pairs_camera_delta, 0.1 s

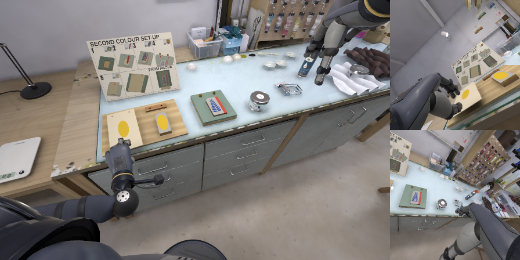R 271 -148 378, 0 64 77, 26 -75 61, 96, tips 15 -12 123, 21 106 124, 4 106 125, -13 107 122, -28 104 102. L -251 72 627, -25 -10 96, 24 96 17, 16, tips 15 -31 125, 23 -62 126, 6 -62 125, -10 -40 66, -21 -39 60. Base. Camera 620, 0 -64 -77

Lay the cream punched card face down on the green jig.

R: position x=+0 y=+0 z=+0 | L: position x=-11 y=+9 z=+2 rotation rx=+1.3 ry=-1.9 rz=-1.1 grip=-1 thumb thumb_x=+0 thumb_y=-1 thumb_z=+0 index index_x=+0 index_y=+0 index_z=-1 middle middle_x=+0 middle_y=+0 middle_z=+0 ring ring_x=+0 ring_y=+0 ring_z=+0 little little_x=+0 little_y=+0 little_z=+0 | base forward=+0 left=+0 turn_left=+0.0
